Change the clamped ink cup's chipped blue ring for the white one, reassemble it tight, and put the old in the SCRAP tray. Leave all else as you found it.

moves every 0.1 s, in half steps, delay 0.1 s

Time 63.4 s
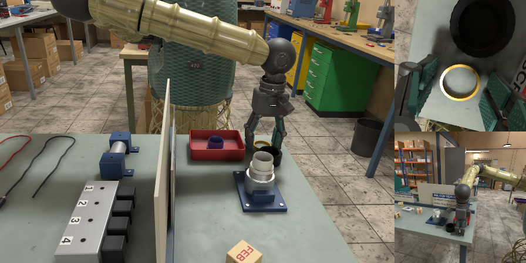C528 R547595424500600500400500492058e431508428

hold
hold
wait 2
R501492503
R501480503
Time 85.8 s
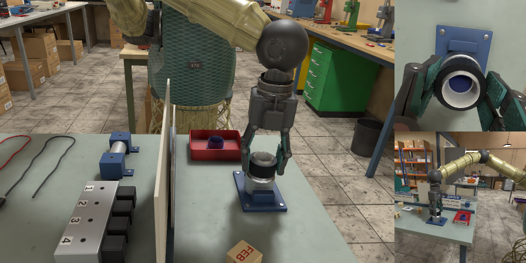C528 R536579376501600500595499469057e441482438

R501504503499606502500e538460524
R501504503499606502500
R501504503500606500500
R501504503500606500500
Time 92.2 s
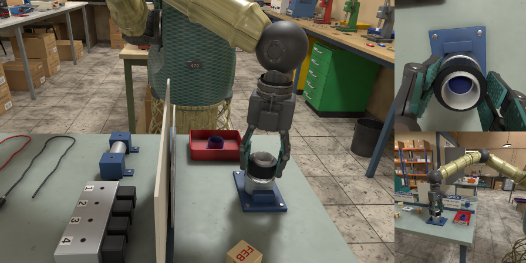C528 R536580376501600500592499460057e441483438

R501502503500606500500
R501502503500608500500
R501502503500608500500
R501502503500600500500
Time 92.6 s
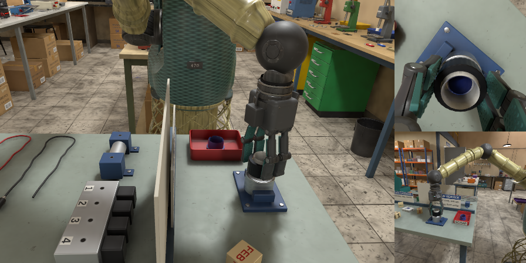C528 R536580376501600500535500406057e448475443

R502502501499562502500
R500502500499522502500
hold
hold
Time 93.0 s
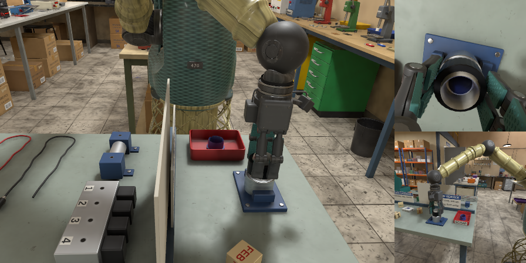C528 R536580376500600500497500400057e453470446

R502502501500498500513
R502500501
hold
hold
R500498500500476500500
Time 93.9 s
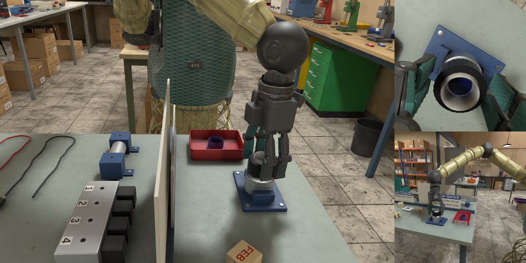C528 R536580376500600500539500408070e449474443

R502500501500394500500
R500502500502392501500
R500500500502392501500
R502500501500394500500
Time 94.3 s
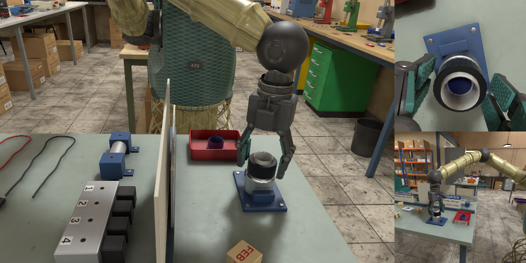C528 R536580376500600500593500464070e441482438

R500500500500394500500
R499500502500394500500
R500500500500394500500
R500500500500394500500e485528488
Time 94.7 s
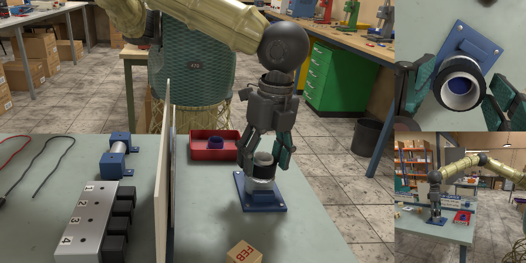C528 R536580376500600500591500542070e436490434

R501500503502394501500
R502500501500392500500
R500502500500394500500
R500500500500394500500
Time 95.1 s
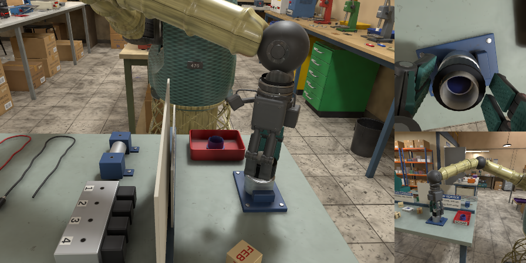C528 R536580376500600500533500594070e432497432

R502500501500394500500
R502500501499394502500
R499500502501394503500
R500498500502392501500
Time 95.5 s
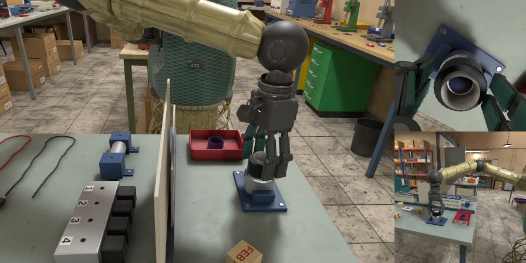C528 R536580376500600500456501590070e430503430

R500500500500392500500
R500500500500394500500
R502500501500398500500
R502500501500418500500
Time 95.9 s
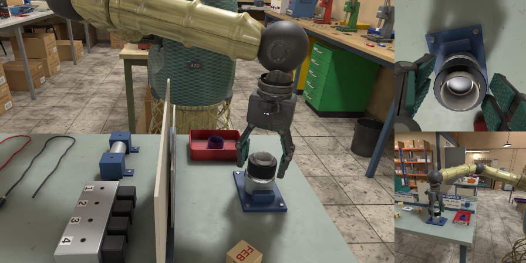C528 R536580376500600500405500531070e428509428

R500500500500456500500
R499500502
hold
R502500501500502500476
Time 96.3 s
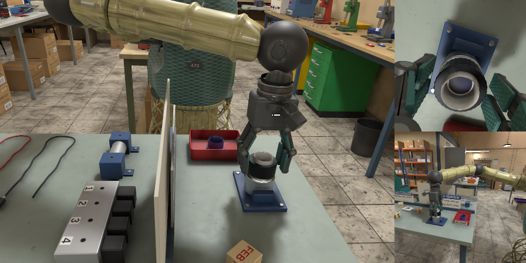C528 R536580376500600500400500493070e428511428

hold
hold
hold
hold
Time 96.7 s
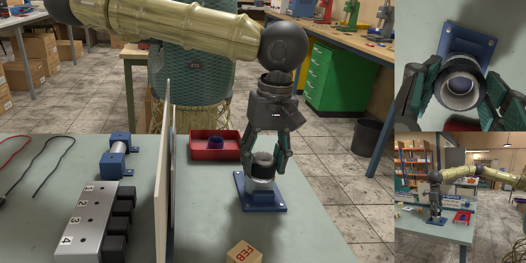C528 R536580376500600500400500494056e428511428

hold
R502500501500520500500e508472507
R502500501500560500500e515450512
R502500501500592500500
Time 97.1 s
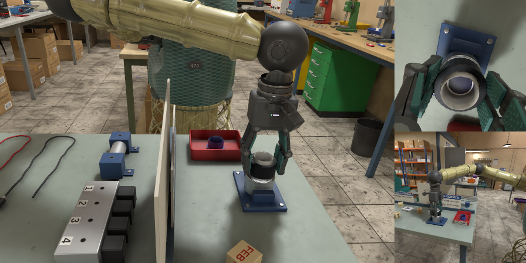C528 R536580376500600500400500505056e428509428

R502502501500604500500
R502502501500606500500
R502502501500606500500
R502502501500606500500
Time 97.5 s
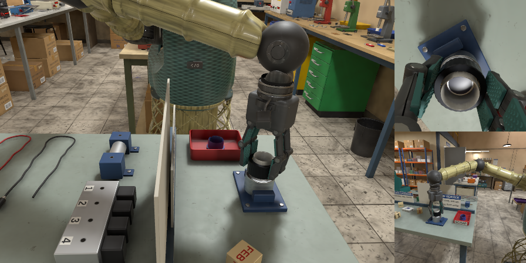C528 R536580376500600500432500573056e431501430

R500502500500604500500e517464512
R499502502498604499500
R501502503498606499500
R501502503498606499500
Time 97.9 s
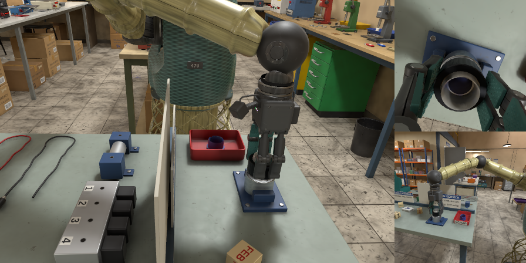C528 R536580376500600500504500600056e434494433

R501502503499606502500
R501502503499608502500
R499502502499604502500
R499502502499596502500e515476512
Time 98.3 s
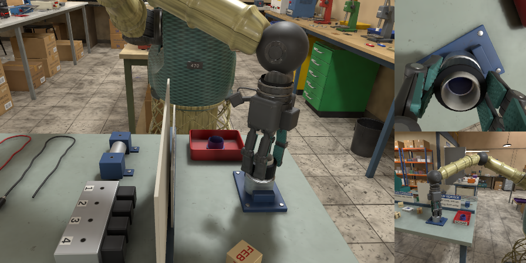C528 R536580376501600500574499567056e437488436

R499502502499596502500
R501502503499602502500
R501502503499608502500
R501502503499610502500
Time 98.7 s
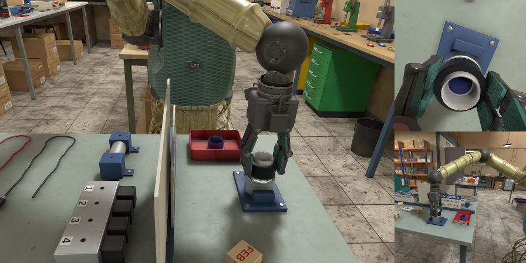C528 R536580376501600500600499499056e442482438

R499502502499610502500
R499502502499612502500
R499502502499596502500e542464526
R500502500499570502500
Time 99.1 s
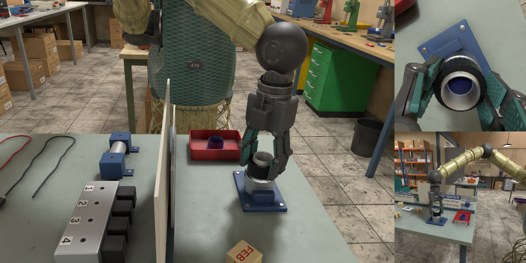C528 R536580376501600500567500426056e448474443

R500502500499548502500
R500502500499534502500
R500502500499526502500
R500502500500524500500
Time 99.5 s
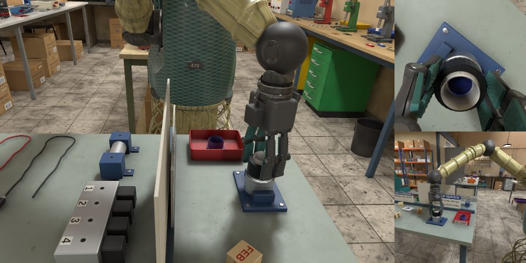C528 R536580376500600500539500408056e454470446

R500502500500524500500e502500501
R500502500500526500500
R500502500500528500500e502500501
R500502500500532500500e493506495
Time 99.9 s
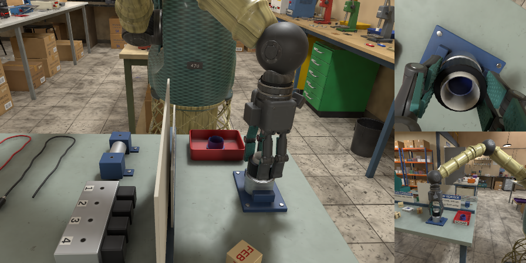C528 R536580376500600500523500403056e455469447

R500500500500494500500e502498501
hold
hold
hold
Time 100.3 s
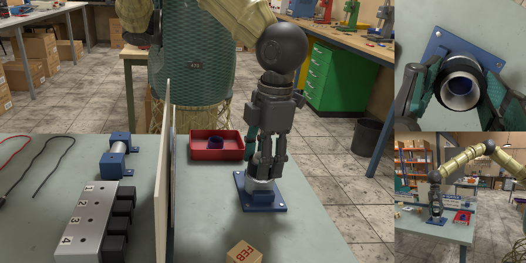C528 R536580376500600500524500403056e455469447

hold
R500500500500498500520
hold
hold
hold
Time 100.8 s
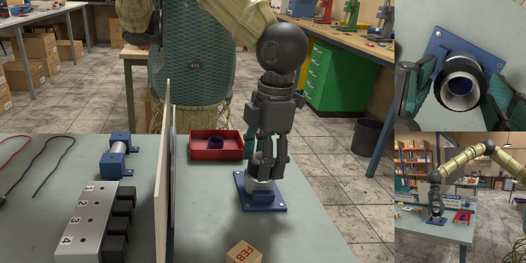C528 R536581376500600500524500403076e455469447

hold
hold
R500490500
R500478500
R502460501
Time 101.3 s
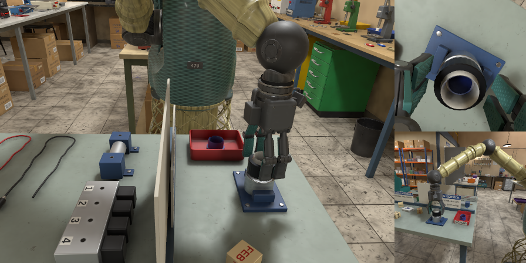C528 R536579376500600500525500403076e455469447

R501448503500500500536
R500430506e469486508
R498414512e464480512
R491410531e466460528
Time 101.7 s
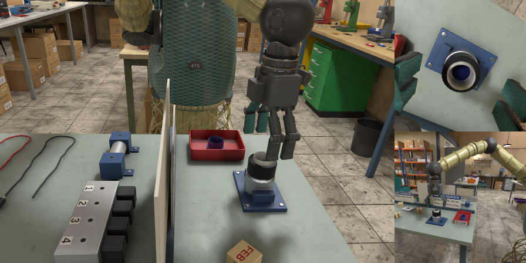C528 R536566377501600500525500403109e451466449

R489416553
R490436556
R491460542
R497484520
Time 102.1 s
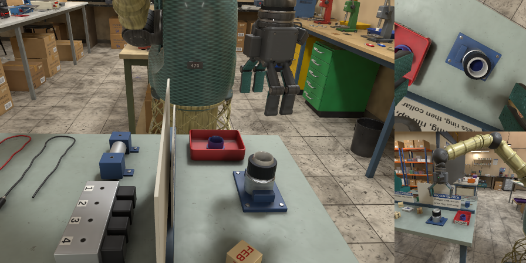C528 R534550387501600499525499403112e444456457

R500496506
hold
hold
hold
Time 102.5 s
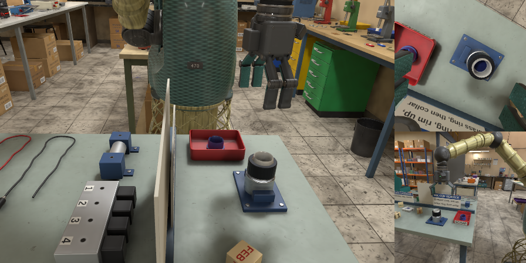C528 R533549388500600500525500403112e443454458

R500500500499500502500
hold
hold
hold
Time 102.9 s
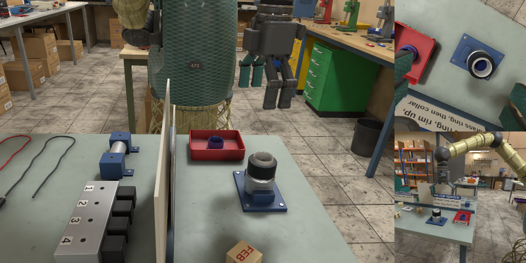C528 R533549388500600500525500403112e443454459

hold
hold
hold
hold
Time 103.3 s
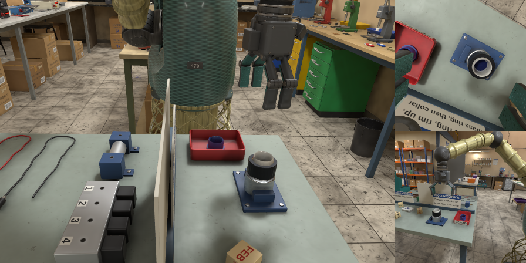C528 R533549388500600500525500403112e443454459

hold
hold
hold
hold
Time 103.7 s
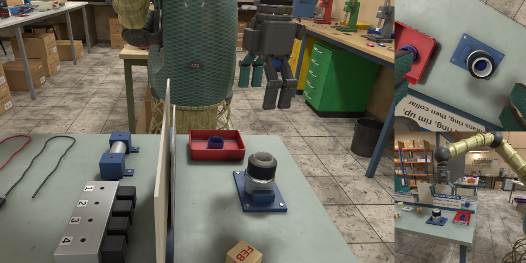C528 R533549388500600500525500403112e443454459

done
